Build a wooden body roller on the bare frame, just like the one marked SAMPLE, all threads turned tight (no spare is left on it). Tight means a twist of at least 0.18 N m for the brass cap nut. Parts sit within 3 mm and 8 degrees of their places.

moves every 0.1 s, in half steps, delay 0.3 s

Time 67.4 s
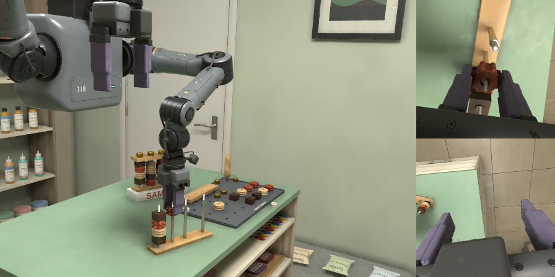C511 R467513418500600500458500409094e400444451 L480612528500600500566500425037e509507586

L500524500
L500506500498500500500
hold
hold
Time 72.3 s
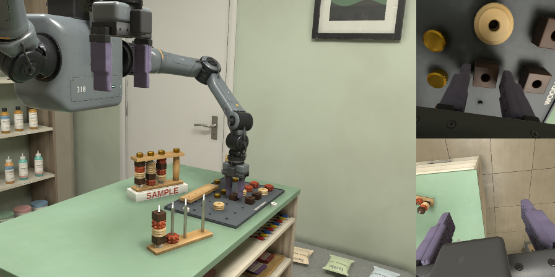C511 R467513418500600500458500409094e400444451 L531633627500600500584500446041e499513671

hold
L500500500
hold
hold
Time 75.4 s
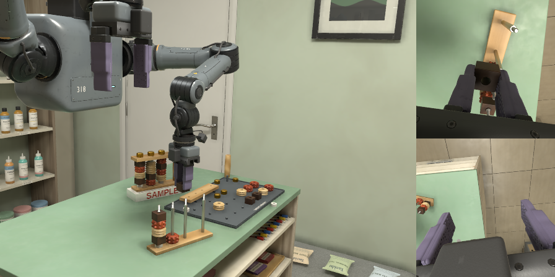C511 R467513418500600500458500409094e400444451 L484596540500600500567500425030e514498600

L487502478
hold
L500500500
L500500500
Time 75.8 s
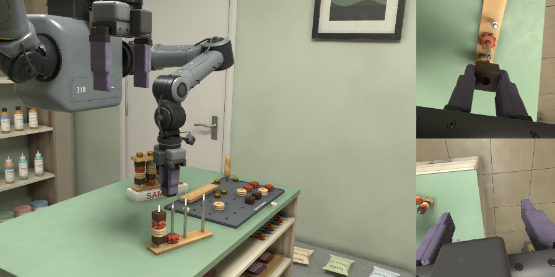C511 R467512418500600500458500409094e400444451 L476595527500600500565500424030e508496584

L502502502
L514510512
L525518522
L520526517
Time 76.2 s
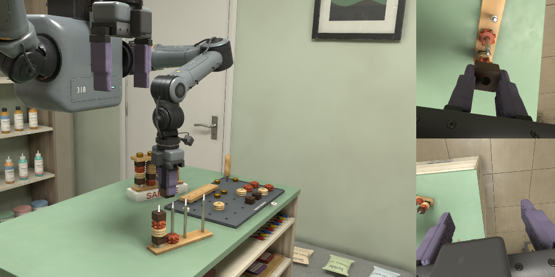C511 R467513418500600500458500409094e400444451 L475596525500600500565500424030e508497583

L507532507
L502534500
L502534500
L500540500
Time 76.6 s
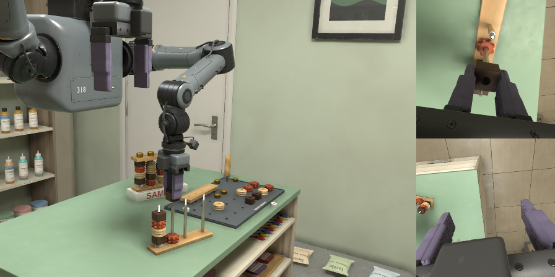C511 R467513418500600500458500409094e400444451 L479600528500600500565500424030e510499587

L500548500
L500558500e494532489
L500562500e493534491
L500556500e495534495
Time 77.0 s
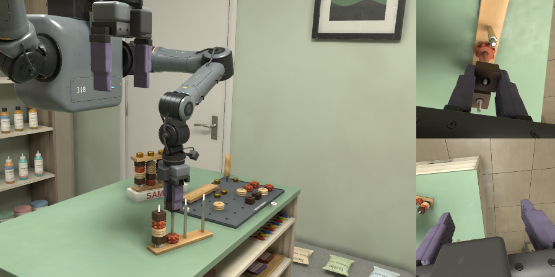C511 R467513418500600500458500409094e400444451 L479609528500600500565500424030e509504586

L500546500500500500510e495528495
L500526500500500500509
hold
hold
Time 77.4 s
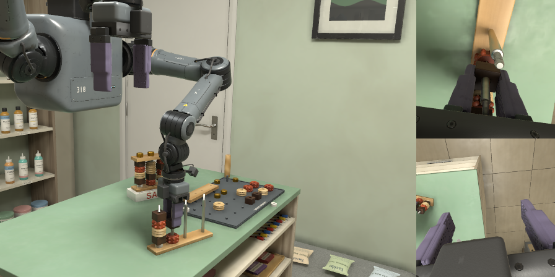C511 R467513418500600500458500409094e400444451 L479622528500600500565500424030e508512584

hold
hold
hold
hold
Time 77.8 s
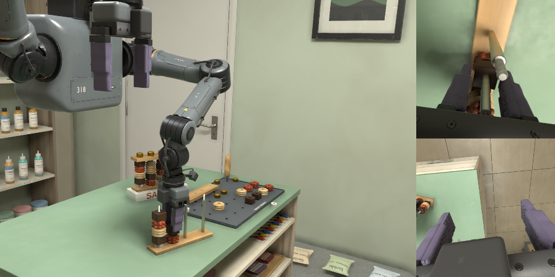C511 R467513418500600500458500409094e400444451 L479624528500600500565500424039e507514583

L500474500
L500446500
L502422500
L502408502
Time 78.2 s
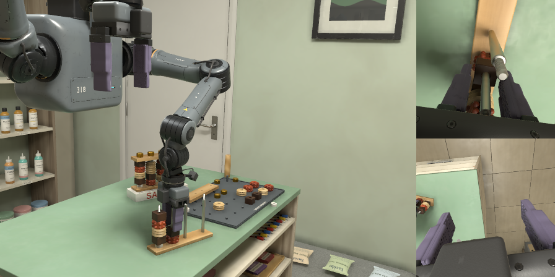C511 R467513418500600500458500409094e400444451 L479623528500600500565500424039e507514583

L508408513e512436526
L514420528500500500513e513438538
L528450557
L538482583
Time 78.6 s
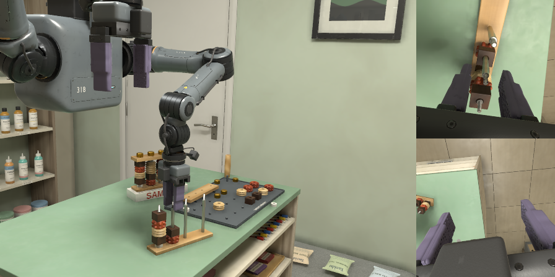C511 R467513418500600500458500409094e400444451 L480605529500600499565500424039e509504586

L545498590
L545506590
L545508592e510492597
L545506592
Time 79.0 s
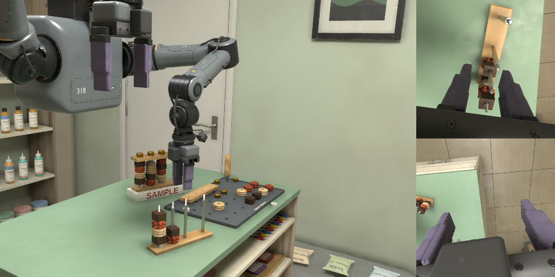C511 R467512418500600500458500409094e400444452 L485596540500600499566499424039e514495600

L545506590
L545506592
L545504592
L545506592e476500593
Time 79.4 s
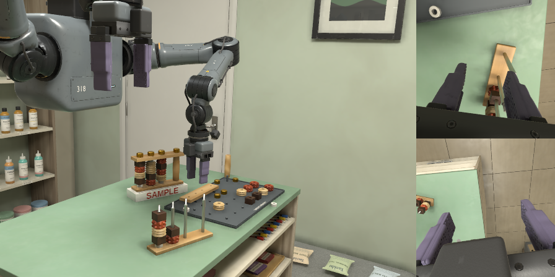C511 R467513418500600500458500409094e399443451 L497597563500600499565499424052e516494622

L544512587e473498589
L544522585e470514580
L538546574e474538565
Re500498502 L528570559e482550542
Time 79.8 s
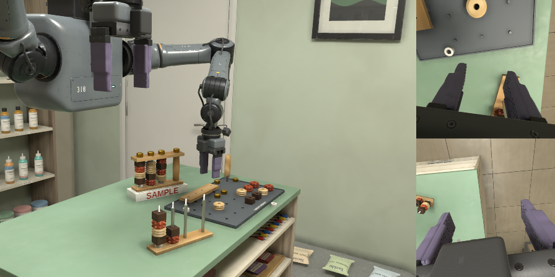C511 R467513418500600500458500409094e399444451 L507599583500600499565500424052e513494645

Re498498502 L519582537e491554519
L511584522e498554502
L504568511e501540494
L503546505e501528492
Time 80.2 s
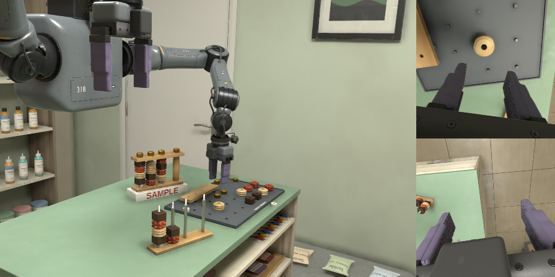C511 R467513418500600500458500409094e400443451 L515610598500600500565500424052e507501660

L502524500
hold
L500500500500502500500
hold
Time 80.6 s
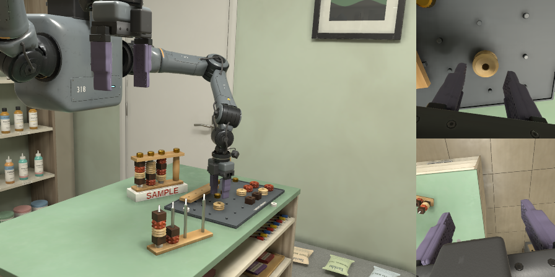C511 R467513418500600500458500409094e400443452 L516624600500600500565500424052e507510659

hold
L500520500
L500540500
L498546498
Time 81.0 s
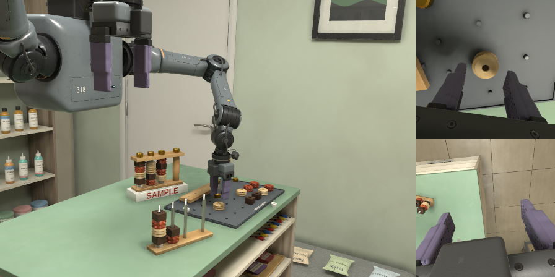C511 R467513418500600500458500409094e400443452 L516624600500600500565500424052e507511659

L498538500
L500520500
L500506500
hold
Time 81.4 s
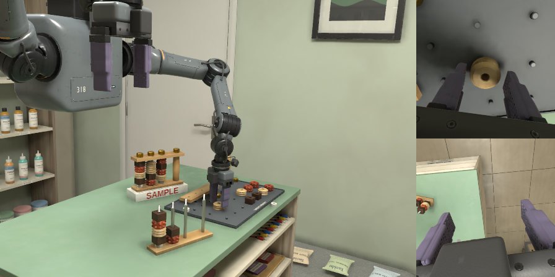C511 R467513418500600500458500409094e400443452 L516632600500600500565500424052e508514657

L500500500500498500460
L500500500500498500460
L500500500500500500460
L500500500500500500460
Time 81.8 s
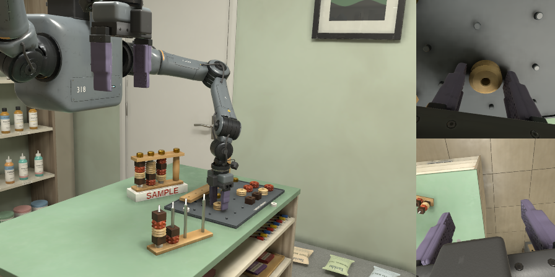C511 R467513418500600500458500409094e400443452 L515634600500600500565500424052e508516656

L500500500500500500461
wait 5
L500472500
L500442498
L496420489e498460512
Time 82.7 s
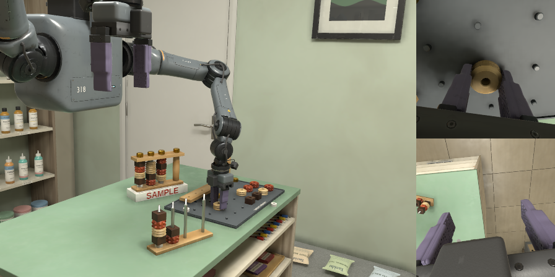C511 R467513418500600500458500409094e400443452 L515634600500600500565500424038e508516656

L487412476e504454501
L476416454
L467432436
L459450421
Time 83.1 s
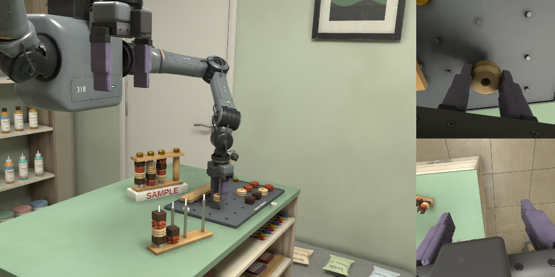C511 R467513418500600500458500409094e400443451 L515623599500600500565500424038e507510659

L454466412
L451474410
L451476410e525492403
L453478410e517486399
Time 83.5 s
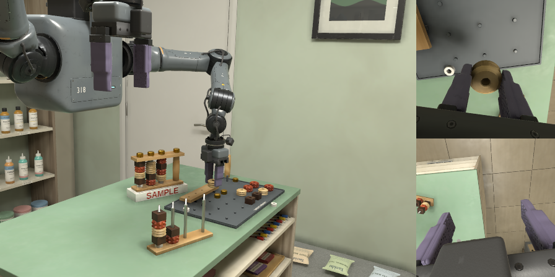C511 R467513418500600500458500409094e400444452 L508607586500600500565500424038e511504651

L453476408
L453476410
L453476410e495472394
L451482410e486468389
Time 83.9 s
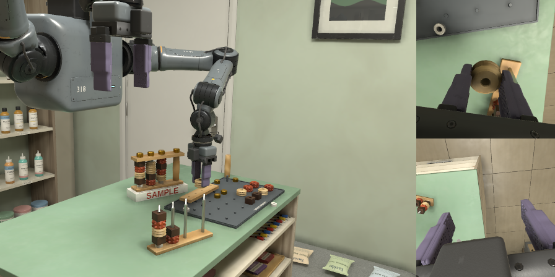C511 R467512418500600500458500409094e400443451 L497602566500600500565500424038e516502630

L453486410
L452492412
L456496417
L465500434
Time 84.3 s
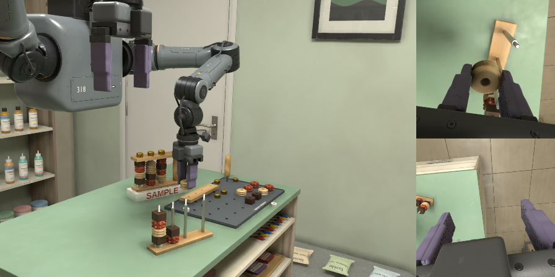C511 R467513418500600500458500409094e400443452 L487597546500600500565500424038e515498606

L476500454e475490448
L489500476e488484474
L497500493e497492493
hold
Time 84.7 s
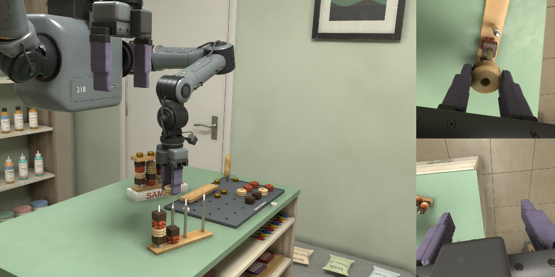C511 R467513418500600500458500409094e400443452 L477596528500600500565500424038e510499587

hold
L514508512
L527516522
L519524519
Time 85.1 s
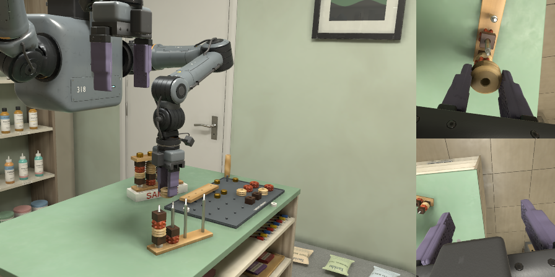C511 R467513418500600500458500409094e400443452 L476596525500600500565500424038e508497584

L507530507
L502532500
L502530500
L500532500
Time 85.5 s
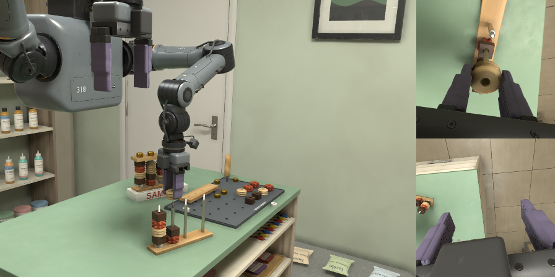C511 R467513418500600500458500409094e400443452 L479599528500600500565500424038e510499587

L500538500
L500548500
L500554500
L500552500
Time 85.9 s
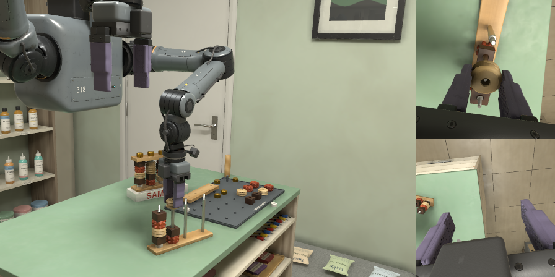C511 R467513418500600500458500409094e400443452 L480606528500600500565500424038e510504586

L500542500500500500512
L500524500e495506491
Le499496496
hold
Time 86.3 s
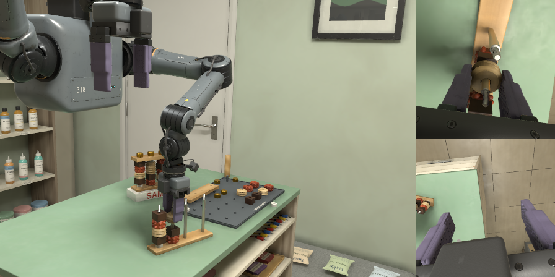C511 R467513418500600500458500409094e400443452 L479617528500600500565500424038e508511585

hold
hold
hold
hold
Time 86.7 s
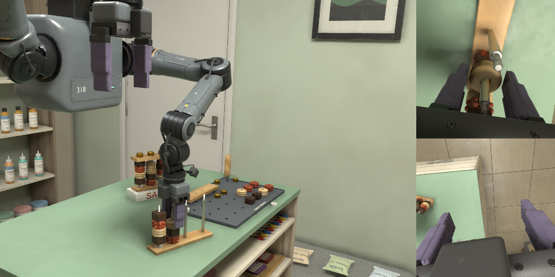C511 R467513418500600500458500409094e400444452 L480621528500600500565500424050e508512584

L500474500
L500444500
L502420500
L503410505
L513418524
L525440548500500500503e518452555
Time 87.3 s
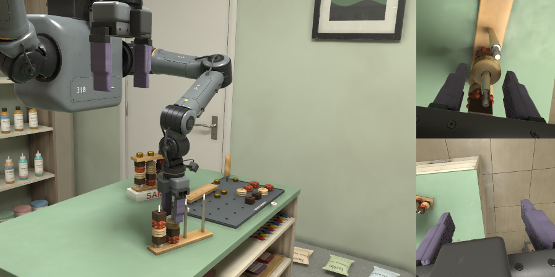C511 R467513418500600500458500409094e400444452 L479615528500600500565500424050e509509585

L538472572
L546500586
L547512590
L547512590
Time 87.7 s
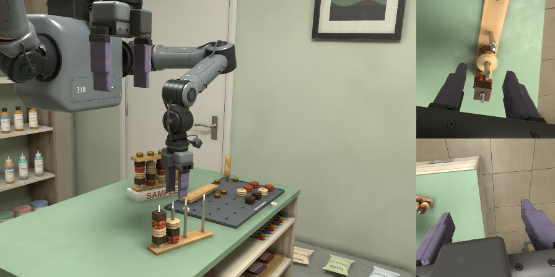C511 R467513418500600500458500409094e400444452 L482597534500600500565500424050e512497593

L547512590e505494592
L547512590
L548512588
L547514592
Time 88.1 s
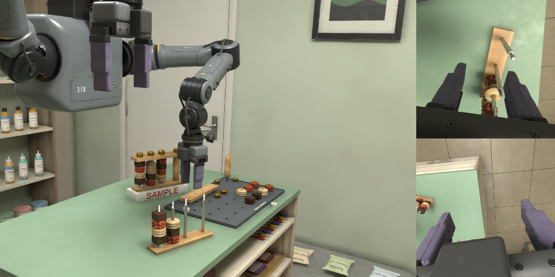C511 R467513418500600500458500409094e400443451 L493598553500600499565500424053e516497615

L547512590
L547512590e475498585
L548512588e471510589
L547512590e465522588
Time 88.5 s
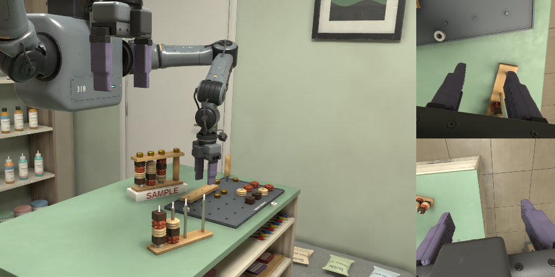C511 R467513418500600500458500409094e399443451 L503601573500600500565500424053e515496637

L547514590e462516579
L547512590
L550510588
L549512590e459520561
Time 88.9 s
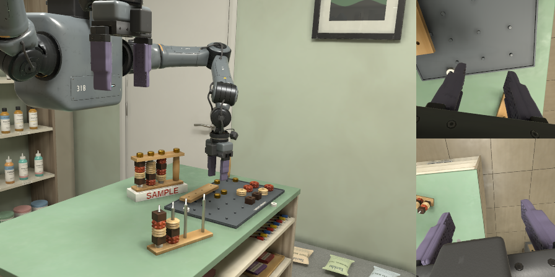C511 R467512418500600500458500409094e399443451 L514604593500600500565500424053e508498657

L547512590
L547514590
L548518588
L544528585
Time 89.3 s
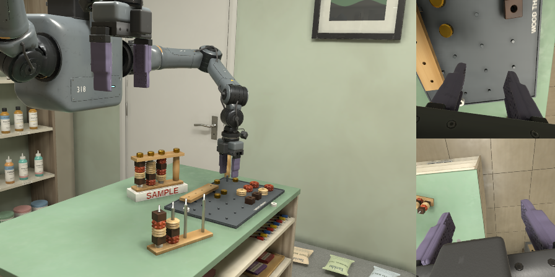C511 R467513418500600500458500409094e400444451 L525607613500600499565500424053e499502672

L538546570
L529562553
L516558529
L506544511
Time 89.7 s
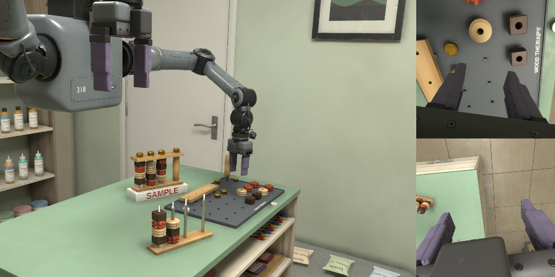C511 R467513418500600500458500409094e400444452 L536611633500600500565500424053e493504680

L502524502
hold
hold
L500500500
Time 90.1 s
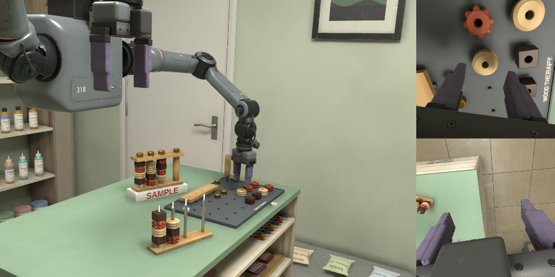C511 R467513418500600500458500409094e400444452 L540623641499600500565500424053e494508678

L500504500
L500522500
L500538500500502500500
L498544500
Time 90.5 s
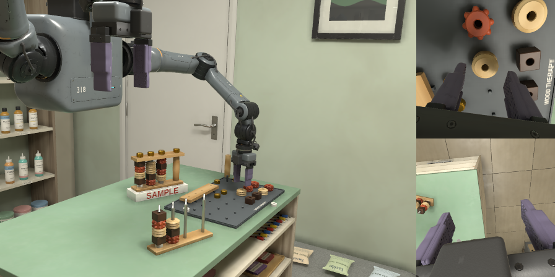C511 R467513418500600500458500409094e400444452 L540624641500600500565500424053e495508678

L500538500
L500522502
hold
hold
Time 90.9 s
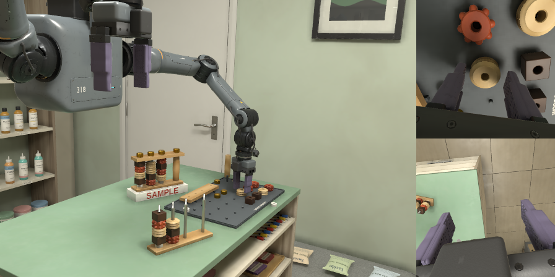C511 R467513418500600500458500409094e400444452 L539632641500600500565500424053e497511675

L500500500500500500460
L500500500500500500460
L500500500500500500460
hold
L500500500500500500460
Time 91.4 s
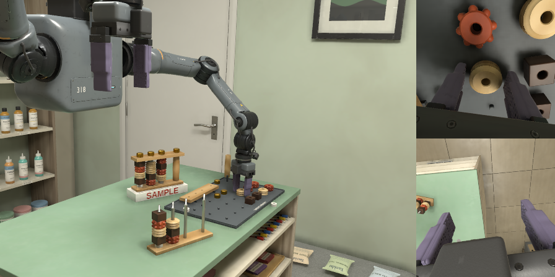C511 R467513418500600500458500409094e400444452 L539634641500600500565500424053e497513674

L500500500500500500490
L500500500500500500490
L500500500500500500490
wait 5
L500472498
L497442493
L482434469
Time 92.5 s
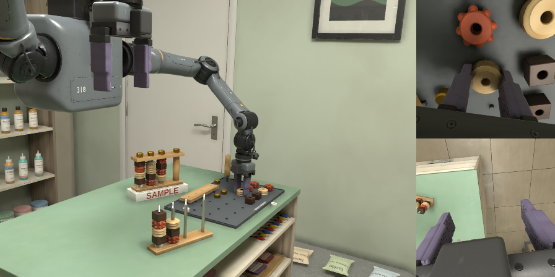C511 R467513418500600500458500409094e400444452 L539634641500600500565500424038e497513674

L467440438
L455452419
L453466410
L449476408e527492470
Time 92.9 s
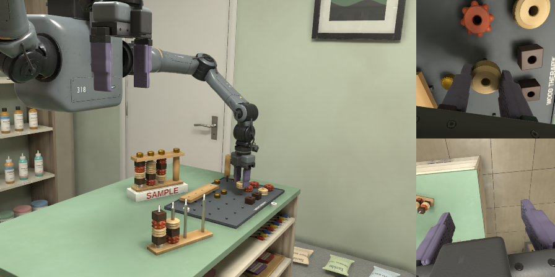C511 R467513418500600500458500409094e400444452 L538624638500600500565500424038e494509678

L449478408
L451476408
L449478408
L449478408e540494437
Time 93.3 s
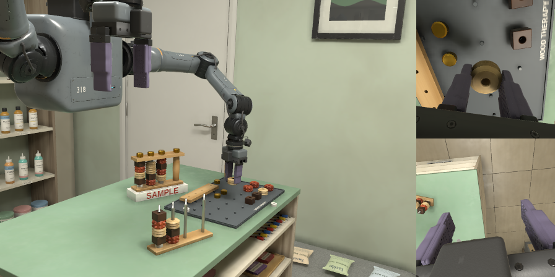C511 R467513418500600500458500409094e400443452 L527615619500600500565500424038e498507674

L449478408500500500500
L449476408
L449478408
L451478408
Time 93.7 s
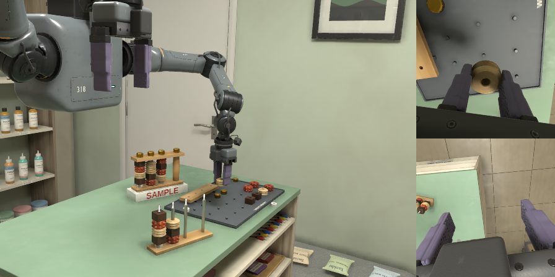C511 R467513418500600500458500409094e400443451 L516610598500600500565500424038e506506662

L449476408e527496403
L449476406e522486394
L449478406e516472389
L451478408e506470390
